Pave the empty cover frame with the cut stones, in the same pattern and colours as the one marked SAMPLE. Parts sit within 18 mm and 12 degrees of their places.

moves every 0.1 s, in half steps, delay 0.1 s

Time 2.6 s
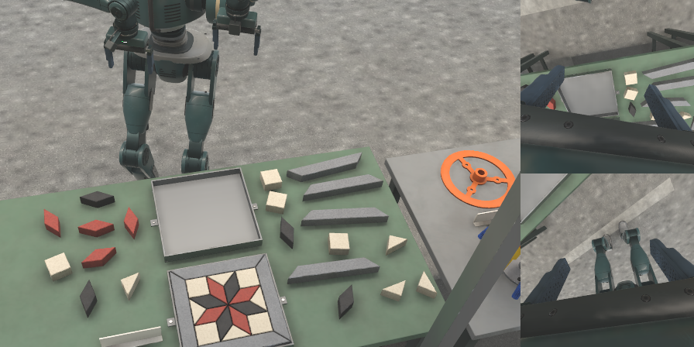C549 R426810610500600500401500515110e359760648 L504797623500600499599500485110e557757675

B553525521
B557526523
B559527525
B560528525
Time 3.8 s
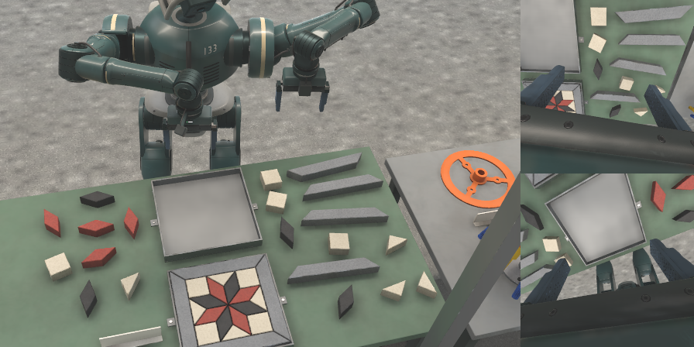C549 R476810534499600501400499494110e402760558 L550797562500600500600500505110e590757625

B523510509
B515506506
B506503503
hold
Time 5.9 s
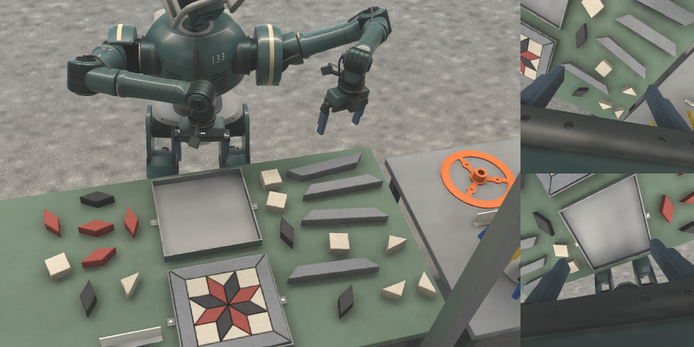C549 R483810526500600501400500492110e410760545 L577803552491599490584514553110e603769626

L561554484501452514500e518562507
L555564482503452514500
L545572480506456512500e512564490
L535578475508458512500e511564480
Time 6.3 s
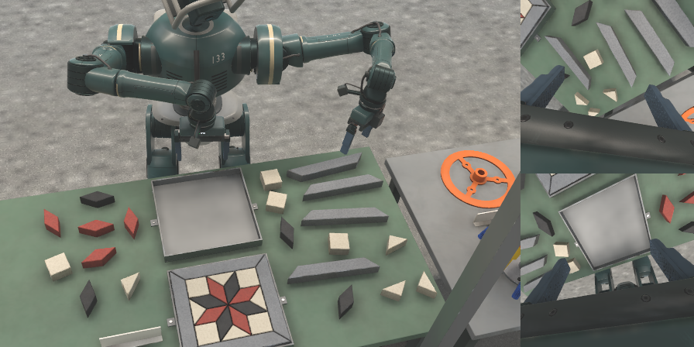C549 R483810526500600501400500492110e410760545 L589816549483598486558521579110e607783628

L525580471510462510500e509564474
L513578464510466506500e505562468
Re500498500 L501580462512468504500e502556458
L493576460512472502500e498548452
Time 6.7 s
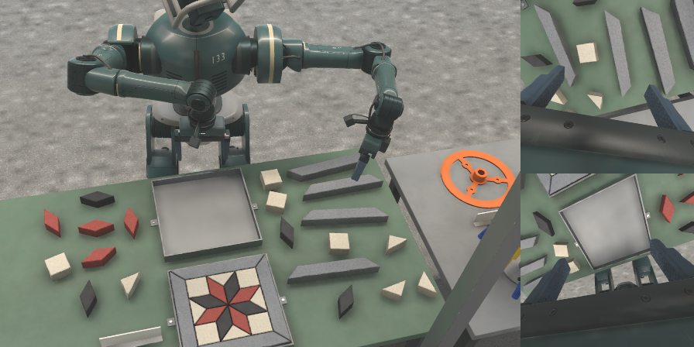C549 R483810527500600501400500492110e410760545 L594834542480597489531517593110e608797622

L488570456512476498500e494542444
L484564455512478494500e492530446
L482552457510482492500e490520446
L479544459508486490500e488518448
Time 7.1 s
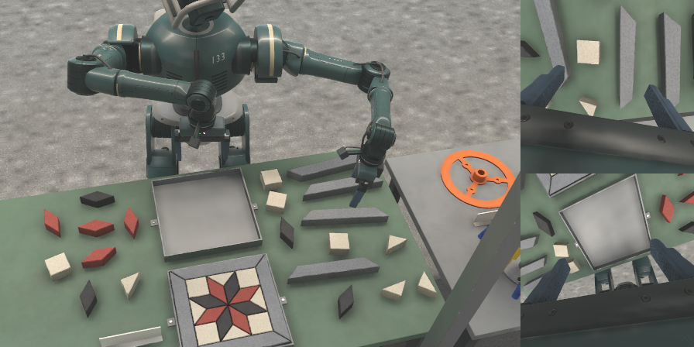C549 R483810526499600501400500492110e410760545 L591849532483598495514508599110e607806610

L481538461506488488500e488510452
L485530465504488488500e489502460
L487522470504490488500e489500464
L489516474502492488500e489498466
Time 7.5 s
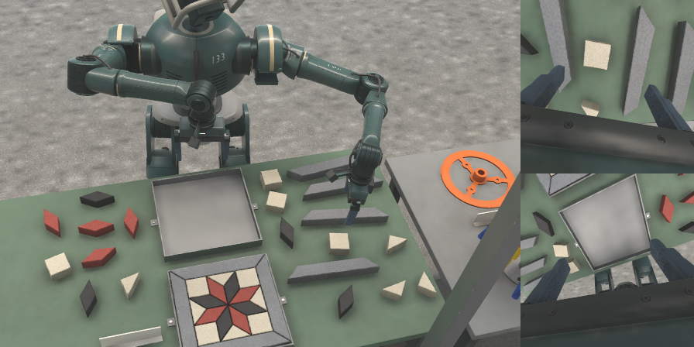C549 R483810526499600501400500492110e410760545 L587856524492600499505502600110e604809599

L491512478502496488500e489500470
L495508484500496492500e493498480
L496504488500496494500e496494490
L498502494e496498490
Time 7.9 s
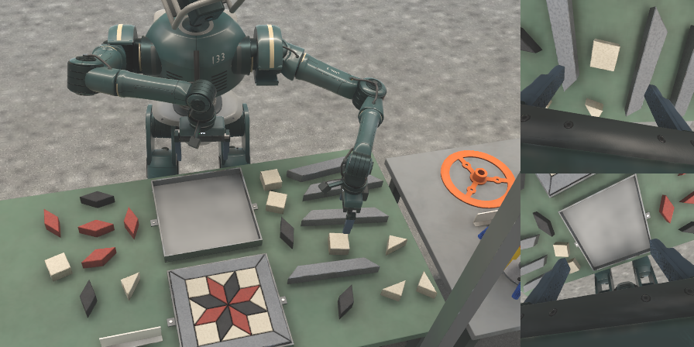C549 R483810526500600501400500492110e410760545 L586859519499600500501500600110e602808593

hold
hold
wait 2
L500502500
L500506500500500500489
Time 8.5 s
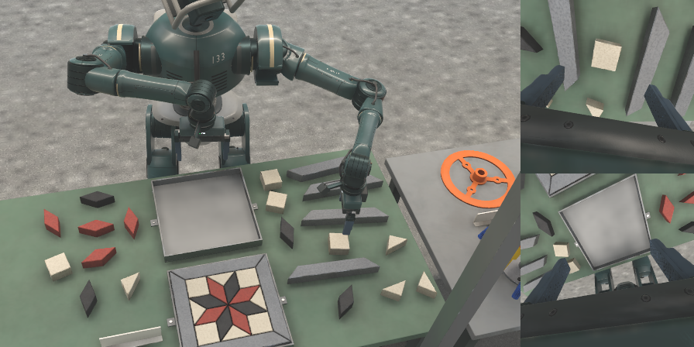C549 R483810526500600501400500492110e410760545 L586859519500600500500500600110e602808592

L500518500
L500532500500500500481
L500554500
L500570500498500500487
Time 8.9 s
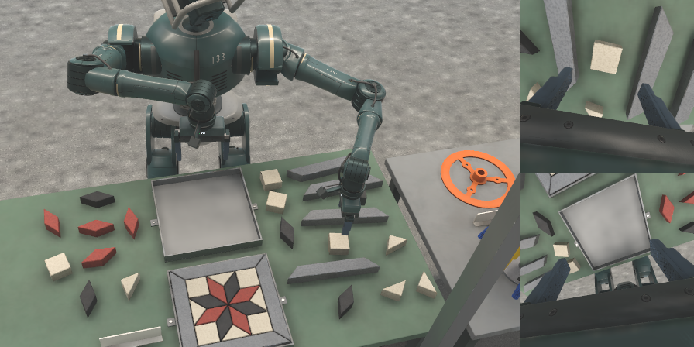C549 R483810526500600501400500492110e410760545 L586864519500600500500500600089e602809592

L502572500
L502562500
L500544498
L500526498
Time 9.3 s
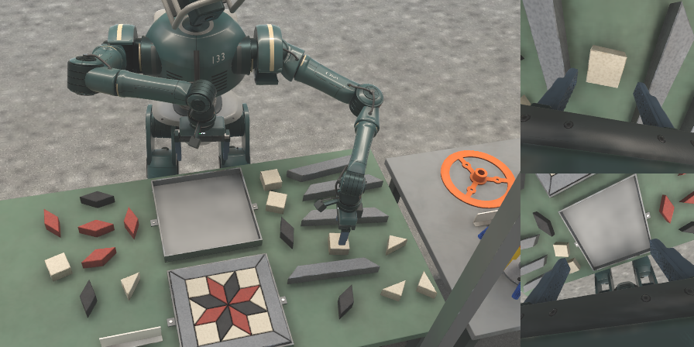C549 R483810526500600501400500492110e410760545 L586879519500600500500500600078e601814592

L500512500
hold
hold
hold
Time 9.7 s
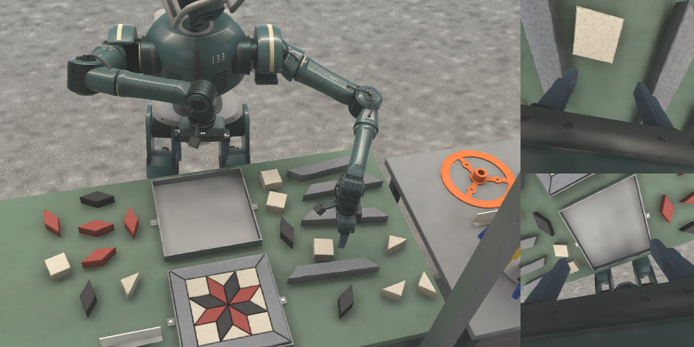C549 R483810526500600501400500492110e410760545 L586882518500600499500501600078e600815592

L494500498
L490500494
L482500489500502500500
L474500487
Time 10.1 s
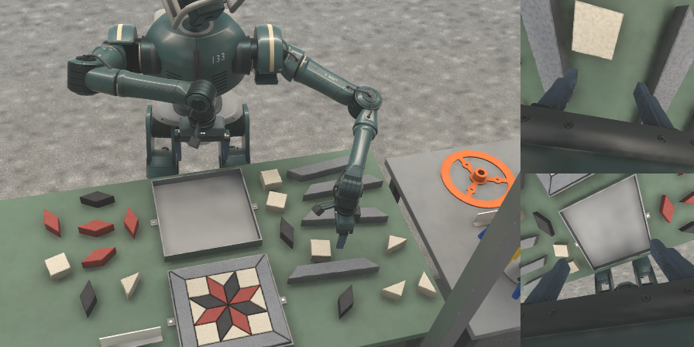C549 R483810526500600501400500492110e410760545 L585882517501600499500501600078e600815591

L467500483
L465500481
L469502483
L474502487502500502500
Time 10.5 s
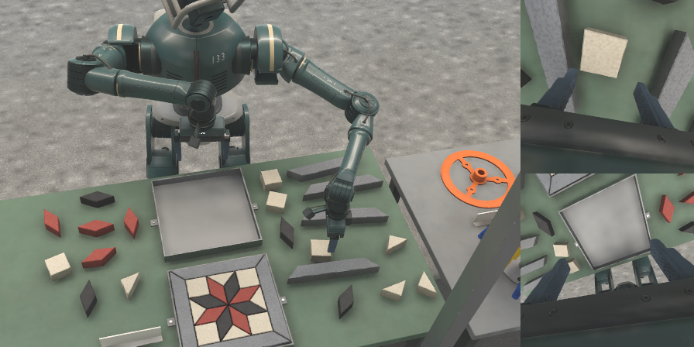C549 R483810526500600501400500492110e410760545 L577882514500600499501501600078e597817587

L484500491
L490500494
L496500498
hold
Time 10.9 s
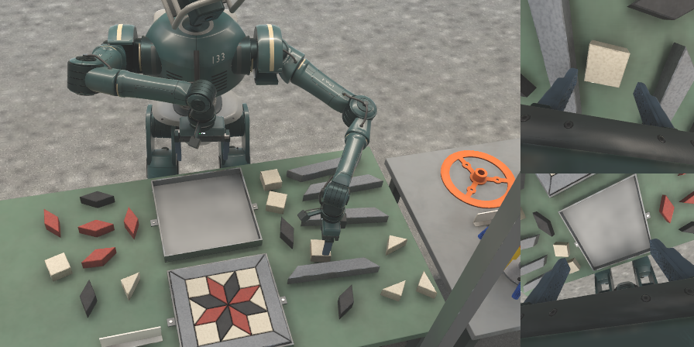C549 R483810526500600501400500492110e410760545 L574882512500600500501500600078e595818583

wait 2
L496500498500500500496
L490502496
L490512496
L494522496
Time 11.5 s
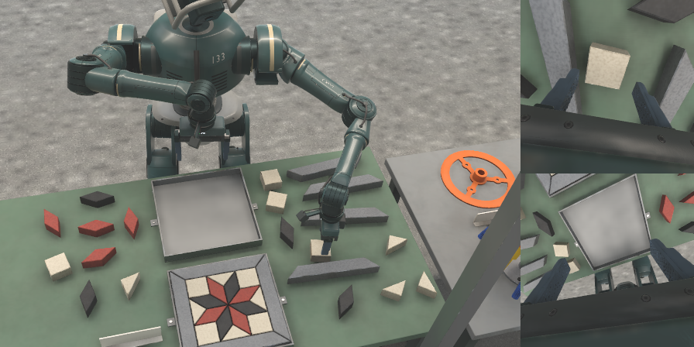C549 R483810527500600501400500492110e410760545 L573882512500600500501500600074e595818583

L498528498
L500528500500500500495
L500522500
L500514500
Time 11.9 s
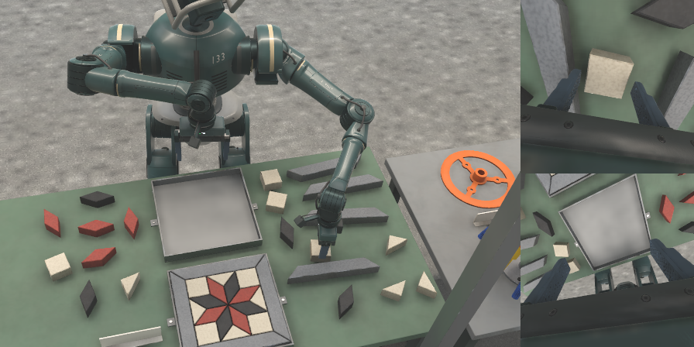C549 R483810526500600501400500492110e410760545 L572887511500600500501500600069e594820582

L500506500
hold
hold
L500500500498500500477
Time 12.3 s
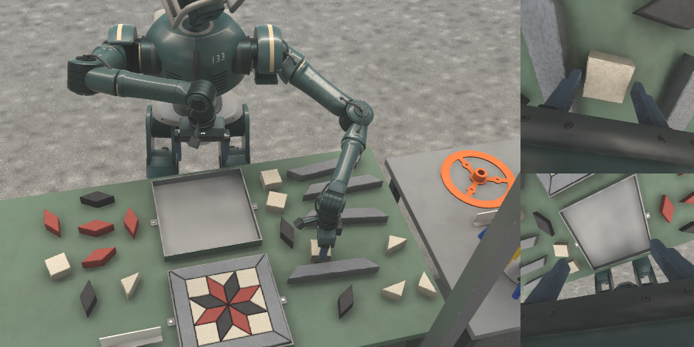C549 R483810526500600501400500492110e410760545 L572889511500600500501500600069e593821582

hold
hold
hold
hold
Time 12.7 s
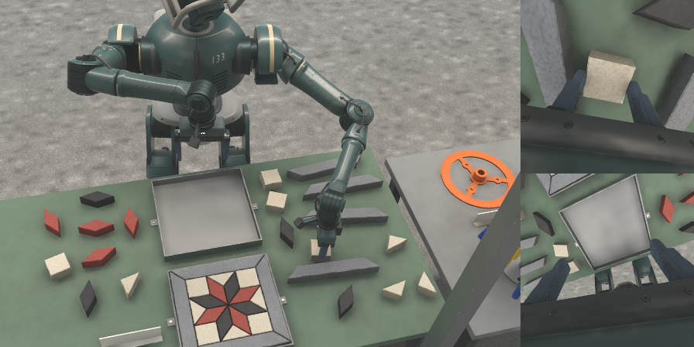C549 R483810526500600501400500492110e410760545 L572889511500600500501500600058e594821582

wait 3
R492500498500502500500 L500484500
R484502495500506500483 L500468500
R472506491500510500500 L498448498
R462510489500512500469 L494438502
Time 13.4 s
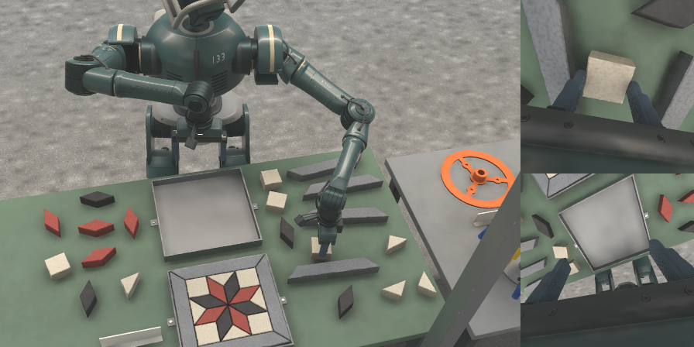C549 R480811526499600501400500495103e409760545 L572885511500600500501500600058e594820582

R453516484500514500500 L486444503500498500500
R445524480500516500471 L476456507500496500500
R439532480500516500500 L462470511500496500500
R435538480500516500500 L449484516500494500500
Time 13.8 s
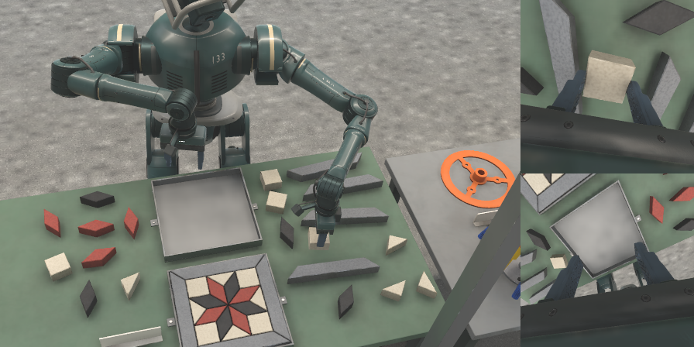C549 R470815522500600501400500506067e400762546 L568874512500600499499501600058e596816583

R435544478500516500500 L437494520500494500500
R435548478500514500500e450520510 L433498522500494500500
R435552478500514500500 L433500522502492502500
R435556478500516500500 L433502522502492502500
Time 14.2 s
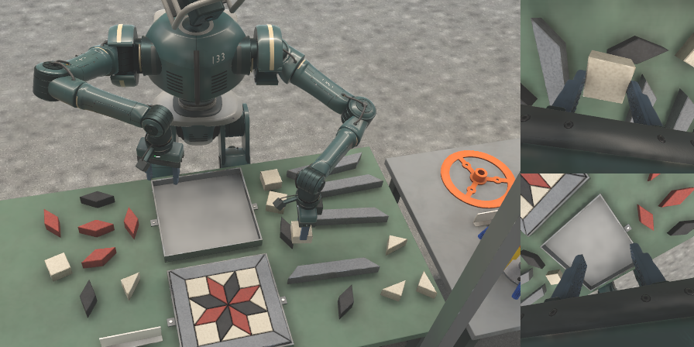C549 R457824518500600501401500516060e388767547 L557873516500600499495501600058e594817581

R437560478500516500500 L433502522500494500500
R437564478500516500500 L433500522500494500500
R435568478498516500500 L431500522500494500500e481508477
R435572478498516500500 L431500522500494500500e479506475
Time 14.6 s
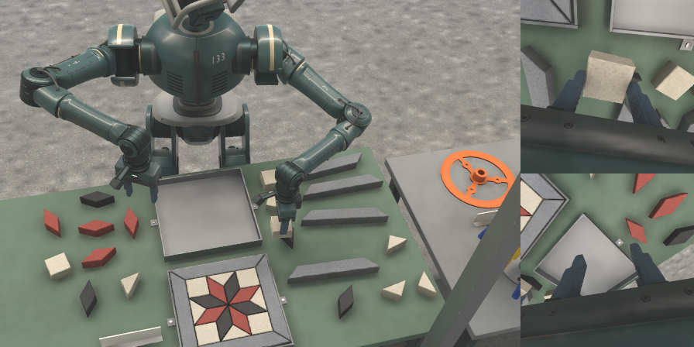C549 R441839512500600501405500530060e378775550 L540874521500600500489500599058e591820578

R435576478500516500500 L433500520500494500500
R437578478500516500500 L433502520500494500500
R437582478500514500500e476532511 L433502522500494500500
R435586478500514500500 L431502522500492502500
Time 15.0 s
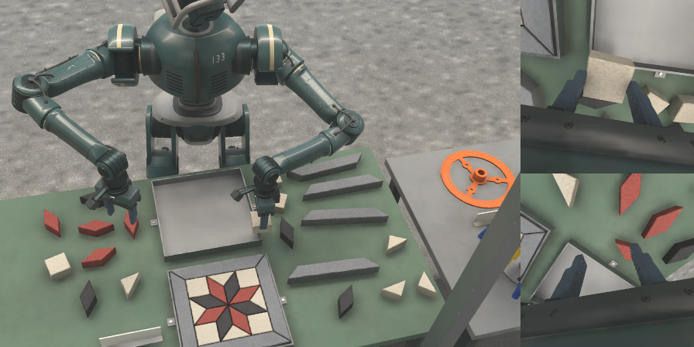C549 R427856507501600501409501541060e370783552 L525875526500600500484500599058e585822572

R439580478500516500500 L437502520500492502500
R445576480500516500500 L443502520502494500500
R457566484498514500500 L451500516502494500500
R464554487498512500500 L462500513500496500500
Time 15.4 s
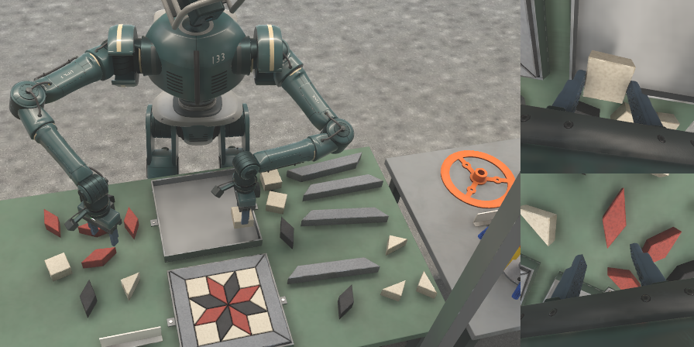C549 R414874502501600501414501552060e366791554 L511875530500600500479500598058e578825566

R476534491500510500500 L476500509500496500500
R486518495500506500500 L488500504
R494508498 L494498502
hold
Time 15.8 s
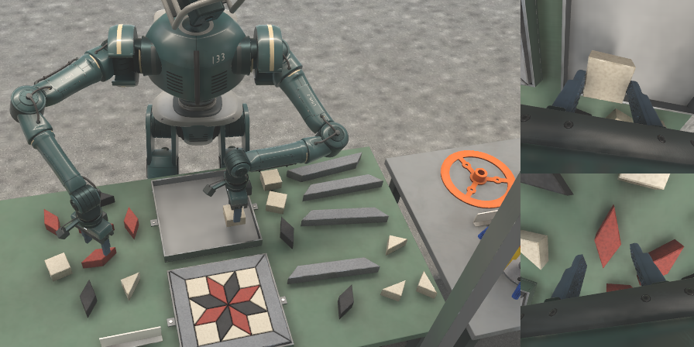C549 R409880501501600501418501557060e365795554 L507876531500600500476500597058e574827564

hold
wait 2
R500514500 L500506496498500500500
R498528498500500502500 L498514494
R496536498 L498522498
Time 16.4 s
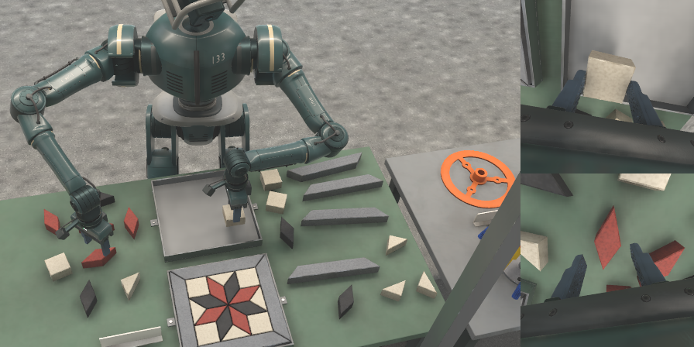C549 R409882500501600500418501557060e366796554 L506876531500600499476501597058e574827564

R498534500500500500491 L498526498
R500526500 L500530500
R500516500500500500471 L500532502
R500508500 L500530500
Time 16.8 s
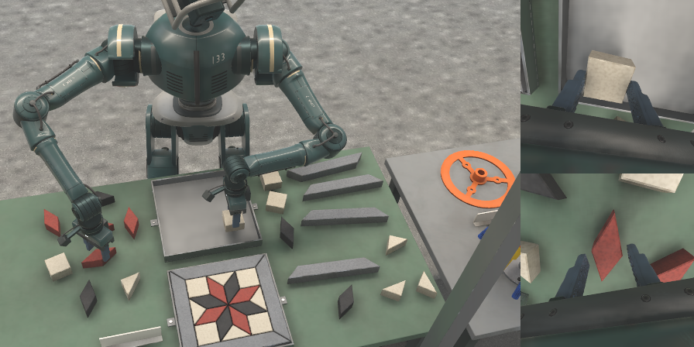C549 R409889500501600500418500557051e367799553 L506882531500600499476501597058e573830564

R500502500 L500524500
L500516500
L500508500
hold
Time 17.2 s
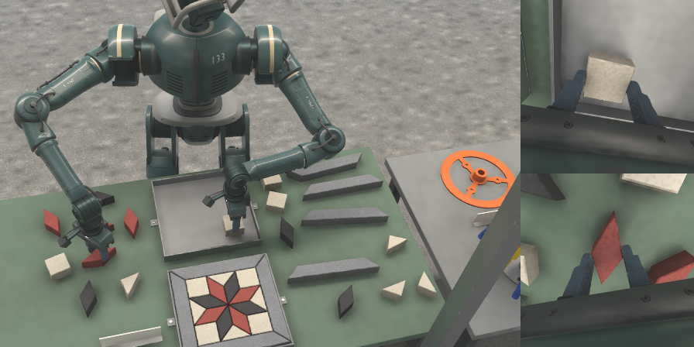C549 R409890500501600500418500557040e367800553 L506888531500600499476501597058e573832565

L500502500500498500510
L500500500500498500506
hold
hold
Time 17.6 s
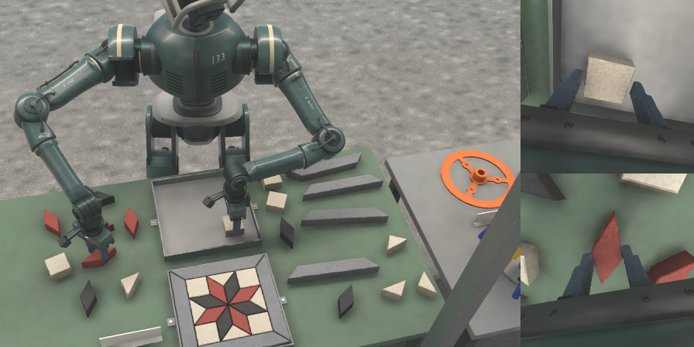C549 R409890500501600500418500557039e367800553 L506889531501600499476501597065e573832566

hold
hold
R500486500 L500486500
R500468500e494480502 L502472500
R502448500e494470506 L514464503500502500500e504488498
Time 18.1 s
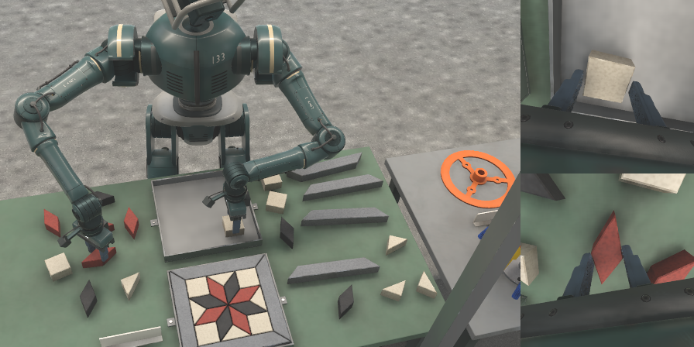C549 R409889500501600501418500557039e367799553 L506887530501600499476501597064e573832565

R506438504 L530464505500502500496e528480509
R516442511 L552470508500502500500
R529454517500498500500 L572480511500504500494
R549472528 L590492513500506500500
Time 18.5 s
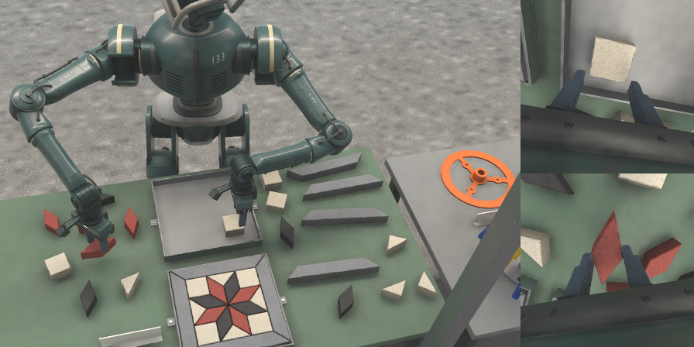C549 R410879501501600500418500557039e365793554 L511880531500600499476501597060e578827567

R567484534500498500500 L599500516
R578494543500498500500 L603504516502504500500
R582498547500498500500 L603504516502504498500
R586502549500498500500e541492471 L603504516500504498500
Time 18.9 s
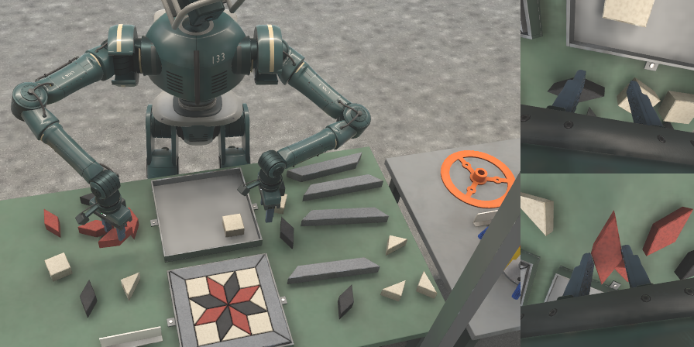C549 R424873509500600500417500555039e369791552 L534879535500600499480501598058e593822581

R586502549500496500500e547490470 L603504516500504500500
R586502549 L603506516500504500500
R586502549500498498500 L604506514500504500500
R586502551 L605506516500504500500
